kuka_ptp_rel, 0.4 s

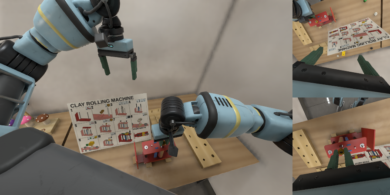R joints 101 13 -93 111 -95 88 -112, 347 14 185, 1 1 -100, -51 86 0, 18. L joints 120 44 -73 99 -73 115 -120, 440 235 435, 0 0 -100, 0 100 0, 110. Torso joints 486. Base. Camera 134 26 618, 72 24 -65, 31 -95 0

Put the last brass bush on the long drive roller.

R: PTP_REL {A1 -0.83, A2 -0.01, A3 -0.79, A4 -0.21, A5 -1.09, A6 -0.63, A7 -0.10}
R: GRIP(9.3)
